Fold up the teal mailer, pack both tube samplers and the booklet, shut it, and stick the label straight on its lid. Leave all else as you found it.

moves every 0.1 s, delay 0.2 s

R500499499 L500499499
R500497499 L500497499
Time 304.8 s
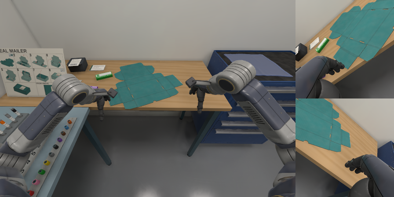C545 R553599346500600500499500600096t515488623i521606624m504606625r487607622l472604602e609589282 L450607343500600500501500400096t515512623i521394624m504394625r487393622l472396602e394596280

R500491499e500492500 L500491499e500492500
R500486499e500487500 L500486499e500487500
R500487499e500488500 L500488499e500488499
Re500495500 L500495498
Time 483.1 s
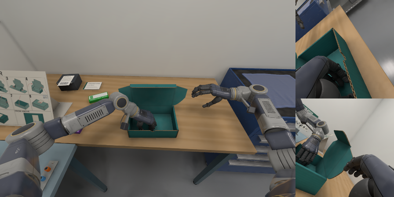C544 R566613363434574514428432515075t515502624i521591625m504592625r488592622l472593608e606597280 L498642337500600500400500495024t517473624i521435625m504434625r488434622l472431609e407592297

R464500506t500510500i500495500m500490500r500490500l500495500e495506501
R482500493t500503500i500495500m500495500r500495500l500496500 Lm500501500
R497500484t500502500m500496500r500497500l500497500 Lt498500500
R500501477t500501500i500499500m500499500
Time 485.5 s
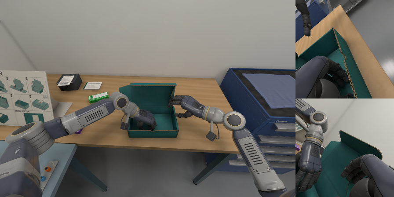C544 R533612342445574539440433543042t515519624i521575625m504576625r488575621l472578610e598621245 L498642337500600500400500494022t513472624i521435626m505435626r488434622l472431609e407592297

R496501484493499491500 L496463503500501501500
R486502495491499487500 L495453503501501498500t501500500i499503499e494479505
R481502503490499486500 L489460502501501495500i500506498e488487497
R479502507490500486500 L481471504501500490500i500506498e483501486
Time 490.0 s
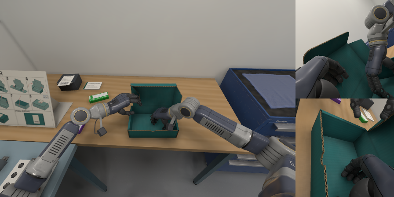C544 R515642343500600500418500558042t515519624i521576625m504576625r487576621l472578610e601598286 L485613348556574538438567459042t515482625i521425626m504425625r488425622l472423609e401618259

Ri501503501 L498500496500499500500e497499495
L487501483500502500500r500498500
L474500475500503500500r500497500
Rm500498500 L467498472
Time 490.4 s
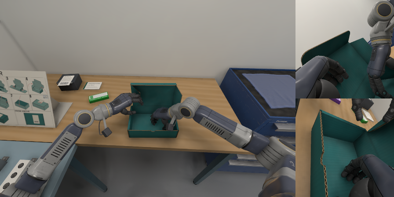C544 R515642343500600500418500557042t515518625i521576626m504575625r487576621l472578610e601598286 L486613348554574540440567456042t515482625i521425625m504424625r488425621l472423609e401618259

L465497470e499503458
R502514498499500499500 L467498470r500501500e500500460
Ri500503500 L479499481e501500474
L492500493
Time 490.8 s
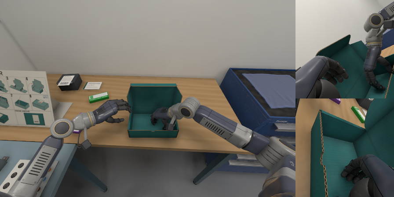C544 R515642343500600500418500558042t515518625i521576626m504575625r487576621l472578610e601598286 L470611334555573540440568458042t515482625i521425625m504424625r488423621l472423609e401620238

hold
hold
Rt501504500
Ri500502501
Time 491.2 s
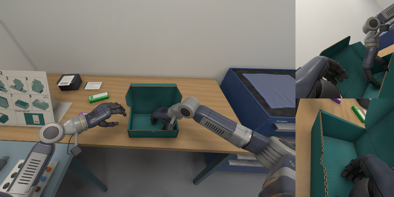C544 R515642343500600500418500558042t515518624i521576625m504575625r487576621l472578610e601598286 L468611332555574539440568458042t515482625i521425625m504424625r488424621l472423609e402620236

L500501501
L500501502
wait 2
Rm501499500
hold
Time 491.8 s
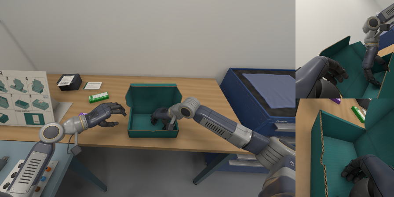C544 R515642343500600500418500558042t515518624i521576626m504574625r487576621l472578610e601598286 L468611332555574539440568458042t515482625i521425625m504424625r488424621l472423609e401620236

R502504499t501496500i499510500m501508500r501507500l501506500 L492503503499502503500t500507500i500492500m500493500r500493500l500492500
R502484499t501485500i499520499m500518500r501515500l501512499 L477506507500506509500t500516500i500484500m500485500r500485500l501487499
R501462499t500483500i499521499m500520500l501511499 L465508510500510513500t500522500i500478500m500480500r500483500l501483496
R500449498i500508500m499510500r500508500e505474513 L461507510501511514500i500485500m500484500r500485500
R503452493500501500500t499496500i501498500m499501500e507474509 L461507509501511514500i500492500r500490500e476473522
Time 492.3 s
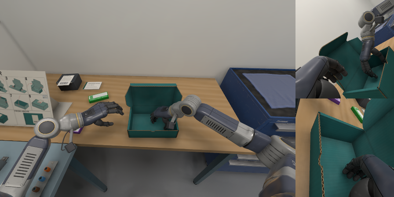C545 R516637342500600499418501558063t516510625i520590625m505586626r488587622l473587609e601596286 L461613333551579535431562461063t515492625i521413626m504414626r488414622l472412609e398618237

R509461486500505500500i501495500l499502500 L461507509501511514500e479472522
R517473478501509500500l499502499 L462508510500511515500l500499500e483473523
R525484470501512501500i500499500 L463509511500511515500e486474523
R531492466500512501500 L463508511501511515500e488474523
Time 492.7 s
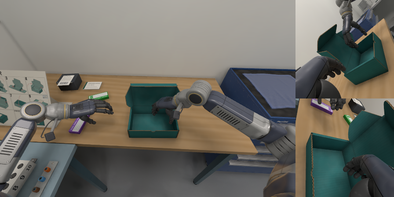C545 R520618337500600500423500563073t515503625i521591625m504591626r488591622l472591608e607586286 L441618338536589528413543477088t515505625i521401626m504402625r488401622l473403606e386604249

R536496468500510500500 L462508510501510515500l500499500e490475522
R540497472500506500500 L462509510500510515500l499498499e492476522
R543498475 L462509510500511514500e495477522
R545499481 L463509510501511514500e497477522
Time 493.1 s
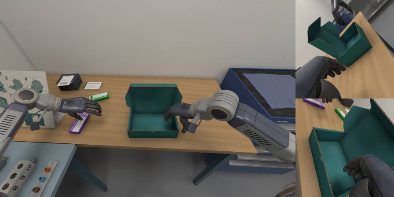C545 R535615324499600501433499574073t515503625i521591625m504591626r488591622l473589609e617588267 L424622343520595524403522492088t515505625i521401626m504402625r488401622l472401605e382593258

R546499490 L462509510501511515500e499479521
R546499500 L469507507500509512500e500483518
R545499509 L485503503500504507500
R545499516
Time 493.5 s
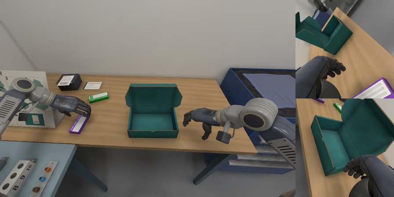C545 R552614319499600501433499574073t515503625i521591625m504591626r488591622l473589609e621589250 L409625347506597523400505507088t515505625i521401626m504402625r488401622l473404607e381586265

R546499520
R537499517
R518499509
R504499502 L500500499
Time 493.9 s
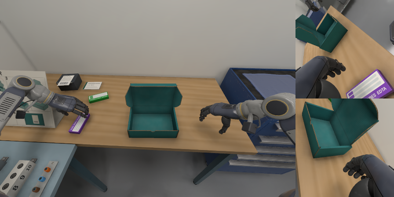C545 R573614327499600500433499574073t515503625i521591625m504591626r488591622l473589609e622589243 L407626348503597522400501509088t515505625i521401626m504402625r488401622l473404607e381583267

hold
hold
hold
hold
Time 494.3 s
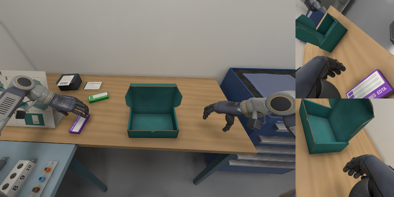C545 R574614328499600500433499574073t515503625i521591625m504591626r488591622l473589609e622589243 L407626348503597522400501509088t515505625i521401626m504402625r488401622l473404607e381583267

R500500498 L501499498
hold
hold
hold
L499515499t500497500i500502500m500503500r500503500l500504502
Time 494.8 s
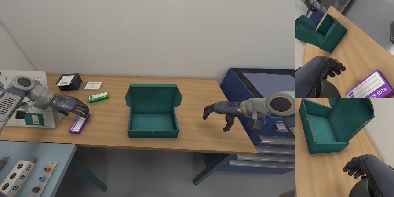C545 R574614327500600500433499574073t515503625i521591625m504591626r488591622l473589609e622589243 L407626347503597523400501509088t515505625i521401626m504402625r488401622l473404607e381584267

L497531498t500489500i500511500m500511500r500511500l500512503
L498537499500501500500t500489500m500512500r500512500l500513502
L498534499t500490500i500510500m500512500r500512500l500511500e506512502
L500523499t500490500i500510500m500512500r500512500l500506499e503506501
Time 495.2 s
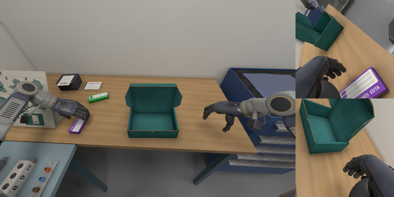C545 R574614327499600500433499574073t515503625i521591625m504591626r488591622l473589609e622589243 L406634347503597522400501509074t515498625i521408626m504409626r488408622l473413610e382587266

L500511499t500490500i500511500m500512500r500512500l499508499
L500504499t500491500i500511500m500512500r500512500l500504500
Lt500503500i500511500m500499500r500499500l500504500
Li500511499r500498500l500502500
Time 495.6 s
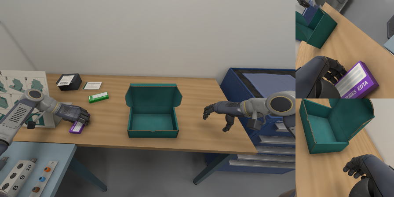C545 R574614327499600500433499574073t515503625i521591625m504591626r488591622l473589609e622589243 L406642347504597522401502510054t515489625i521418626m504423626r487423622l472425609e383590267

Lt500499500i500500499m500503499r500501499l500499500
Lt500493499i500502499m500506499r500502499l500499500
Lt501487499i500504500m500507499
Lt501487499i500507500r500501500
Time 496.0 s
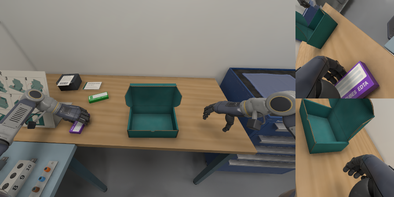C545 R574614328499600500433499574073t515503625i521591625m504591626r488591622l473589609e622589243 L406642347504597522400502510055t515491625i521420625m504422626r487422622l473426609e383591267

Lt501486499i500509500m500508499l500502500
Lt500487499i500509499r500502500
L498501499m500510498l500502500
L499483499500499501500
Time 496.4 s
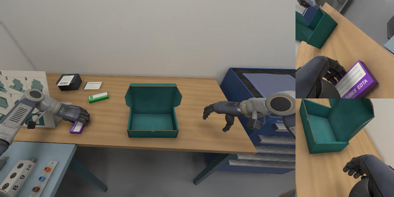C545 R574614328499600500433499574073t515503625i521591625m504591626r488591622l473589609e622589244 L406642347504597522401502510051t516488624i521421625m504423626r487422622l472426609e383590267

L501462497500498500500
L510456492500494500500e491487489
L519465486500489500500e490492478
L527474482500485500500t499486498r500502500
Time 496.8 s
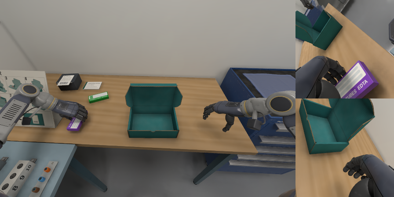C545 R574614327500600500433500574073t515503625i521591625m504591626r488591622l473589609e622589243 L407632346503597522400501507050t516489625i521423625m504424626r487423621l472428609e382588266

L531480479500482500500
L532482479500481500500
L532482479500481499500
L532482479500481499500e496496481
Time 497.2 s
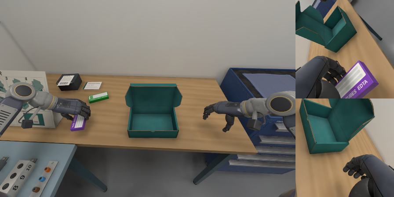C545 R574614327499600500433499574073t515503625i521591625m504591626r488591622l473589609e622589243 L420621338496597522402500480050t516489624i521423625m504424626r487424622l472428609e378588253

L532482478500481500500e495491485
L532482478500481500500e495490490
L532482479500481499500e496488497
L533482479500481499500t498486499i500505500
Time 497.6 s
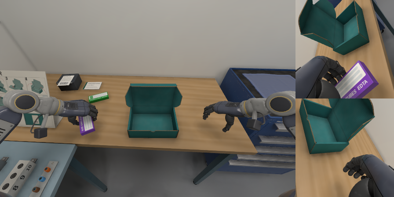C545 R574614327499600500433499574073t515503625i521591625m504591626r488591622l473589609e622589243 L432614330490597521410500456050t516489624i521423625m504424626r487424622l472428609e377586247

L533482479500481499500
L532483479499481499500
L532483480499481499500
L532484481499481500500
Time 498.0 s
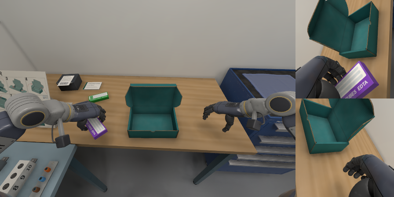C545 R574614328499600500433499574073t515503625i521591625m504591626r488591622l473589609e622589243 L448606320485597517429501430051t515490624i521424625m504424626r487424622l472428609e375578252

L532487483499480500500e515465561
L533492490500480499500e526464567
L534498496500481499500e538471569
L534506503500482499500
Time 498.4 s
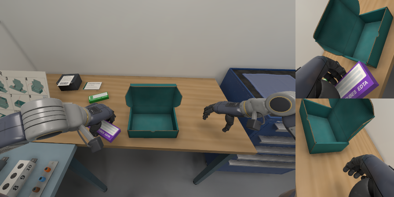C545 R574614328500600500433500574073t515503625i521591625m504591626r488591622l473589609e622589243 L461600314481597511452501412051t514490624i521424625m504424626r487424622l472428609e381564277

L535513510500482500500
L537520516500483500500
L537525522500484500500
L537527525500484500500
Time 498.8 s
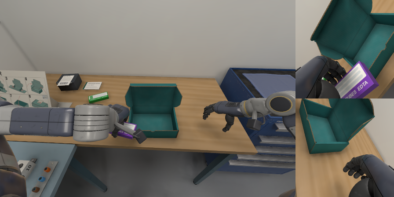C545 R574614327499600500433499574073t515503625i521591625m504591626r488591622l473589609e622589243 L475604316479597507474501404051t514490624i521424625m504424626r487424622l472428609e397558297

L537527527500486499500e550511522
L537522530501490499500
L536515534501493500500
L536510536
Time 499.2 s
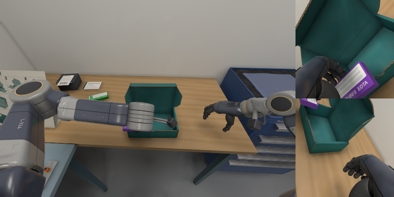C545 R574613327499600500433499574073t515503625i521591625m504591626r488591622l473589609e622589243 L491615328478597501496500400051t514490624i521424625m504424626r487424622l472428609e421562311

L535507537e532503505
L522503524e520499503
Re501498501 L507501508
L499499500
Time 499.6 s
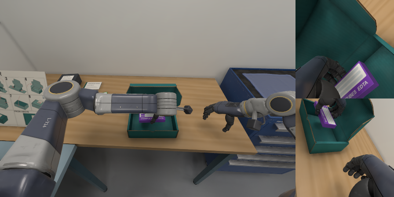C545 R574614327500600500433499574073t515503625i521591625m504591626r488591622l473589609e621589243 L507620344477597501501501400051t514490624i521424625m504424626r487424622l472428609e440564315

hold
L498500498500500499500
hold
L499508501
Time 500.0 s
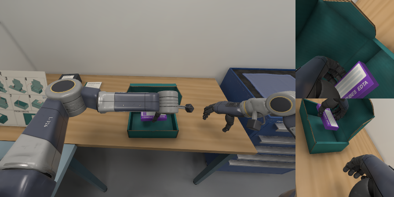C545 R574614327499600500433499574073t515503625i521591625m504591626r488591622l473589609e622588243 L507620345477597501500501400051t514490624i521424625m504424626r487424622l472428609e440564315

L498526504
L498541504
R499499499 L498546501
L499539499e503520497
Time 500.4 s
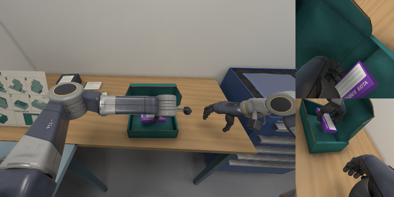C545 R574614327499600500433499574073t515503625i521591625m504591626r488591622l473589609e622588243 L507628346478597501500501400051t514490624i521424625m504424626r487424622l472428609e439567315

L500523499e502511498
L500510499e501505499
Le501501500
hold
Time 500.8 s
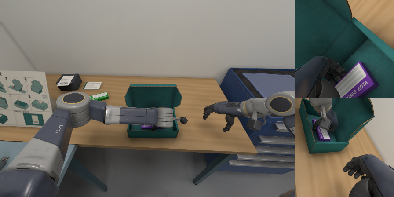C545 R574614327499600500433499574073t515503625i521591625m504591626r488591622l473589609e622589243 L507642347478598501500501400051t514490624i520424625m504425626r487424622l472428609e441576314

hold
hold
L498501498t500492500i500502500m501504499r500501500
L498499498t500499500i500500501m500501500r500501500
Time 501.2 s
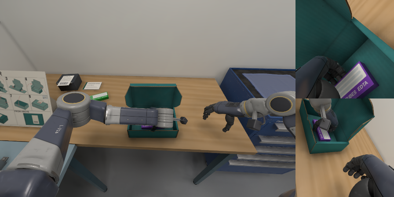C545 R574614327499600500433499574073t515503625i521591625m504591626r488591622l473589609e622589243 L507642347478598502500502400051t514490624i520424625m504425626r487424622l472428609e441576314

L499495498t500501500i500499500m500499500r500498500l500498500
L499488499t500502500i500497500m500497500r500497500l500497500
L499471499t500503500i500496500m500496500r500495500l500495500
L497456497t500506500i500492500m500490500r500490500l500490500e496477503
L491456489t500512500i500485500m500483499r500484500l500479497e490476502
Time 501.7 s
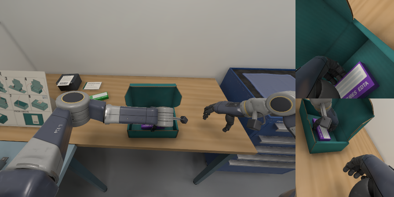C545 R574614327499600500433499574073t515503625i521591625m504591626r488591622l473589609e622588243 L507640346478598501500501400055t514492624i520422626m504423626r487422622l472426609e440575314

L483465480t500513500i500483500m500482499r500483500l500480496e484484499
L475476471t501507499l500487496e477491497
L468485466t501501500m500495500e472492495
L462492467i501499500m500499500
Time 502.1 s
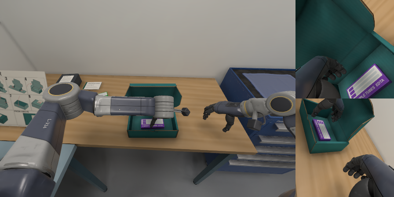C545 R574614327499600500433499574073t515503625i521591625m504591626r488591622l473589609e621589243 L503623342478598501500501400083t514504625i520407626m504406626r487406622l472406607e435567315

L458494472500499500500
L453499478500498499500
L449501483499497498500e449501475
L448502486499497498500e448497469
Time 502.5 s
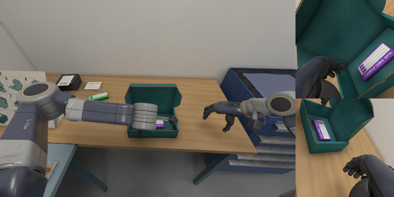C545 R574614327499600500433499574073t515503625i521591625m504591626r488591622l473589609e622589243 L488618329478598502501502400089t515505625i521401626m504401625r487401622l472402606e421564311

L449503489500497499500e450498464
L452503494500497499500e452498459
L455502500500496498500e458496456
L459502508500496498500e464496457
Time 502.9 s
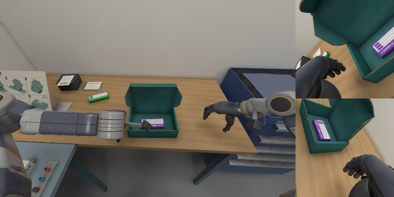C545 R574614327499600500433499574073t515503625i521591625m504591626r488591622l473589609e622588243 L463619322481598500506501400089t515505625i521401626m504401625r487401622l472402606e393564293

L464502515500496498500
L468503524501496498500
L472503531501496497500
L477503538501496497500e497503493
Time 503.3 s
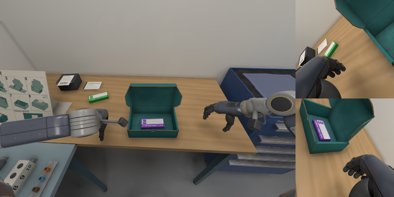C545 R574613327499600500433499574073t515503625i521591625m504591626r488591622l473589609e622588243 L448620326484599499511501401089t515505625i521401626m504401625r487401622l472402606e383563280

L480503544501495497500e502500504
L482503547501495497500
L483503548501495497500
L484503549501495497500e511504518
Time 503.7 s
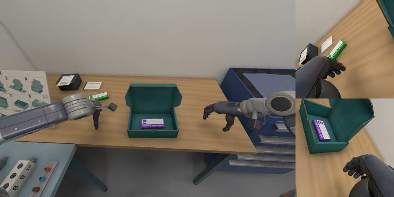C545 R574613327499600500433499574073t515503625i521591625m504591626r488591622l473589609e622588243 L437621345489599499518501402089t515505625i521401626m504401625r487401622l472402606e381564276

L484503549501495497500
L483502549501495498500
L483503549501495497500e517506522
L484503549502496497500e519504523
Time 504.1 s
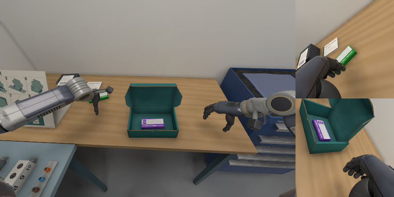C545 R574613327499600500433499574073t515503625i521591625m504591626r488591622l473589609e622588243 L429623367494600499526500403089t515505625i521401626m504401625r487401622l472402606e386567284

L484503549502496497500e523503526
L484503549501495497500
L486503545501495497500
L492502527
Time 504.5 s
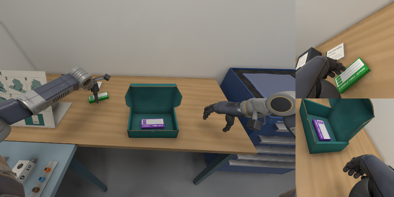C545 R574614327499600500433499574073t515503625i521591625m504591626r488591622l473589609e622589243 L422625389498600499532500405089t515505625i521401626m504401625r487401622l472402606e396569295

L498500508501499500500
hold
hold
hold
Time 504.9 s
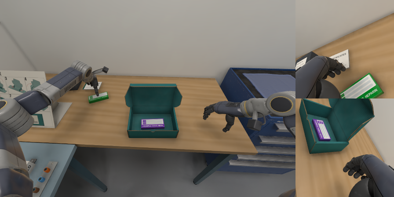C545 R574614327499600500433499574073t515503625i521591625m504591626r488591622l473589609e622588242 L418626399501600499535499406089t515505625i521401626m504401625r487401622l472402606e401570299

hold
L500515500500498500500t500493500i500507500m500508500r501508500l500508503
L500530500500497500500t500489500i500510500m500512500r501511500l500511503
L500537499500497500500t500490500i500510500m500512500r500511500l500512502e508515502
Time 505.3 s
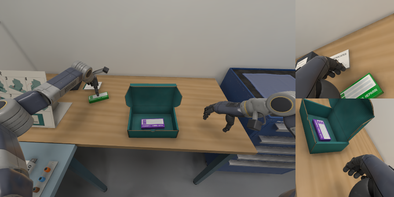C545 R574614327499600500433499574073t515503625i521591625m504591626r488591622l473589609e622589242 L419626399500600500536500407088t515505625i521402626m504401625r487401622l472403606e402571299

L500534499t500491500i500509500m500512500r500511500l500510500
L500523499t500490500i500510500m500512500r500512500
L500511499t500491500i500509500m500512500r500512500l499509499
L500503498t500491500i500510500m500511500r500511500l500504500
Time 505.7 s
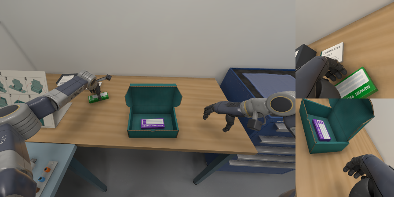C545 R574614327499600500433499574073t515503625i521591625m504591626r488591622l473589609e622588242 L419640399500600500539500408064t515493625i521413626m504415625r488414622l473418610e404576300

Lt500500499i500500499m500501499r500501500l500501500
L500502498t499494499i500500499r500501499
Lt499488499i500502499m500500499r500502499
Lt499486499i500504500m500502500r500501500
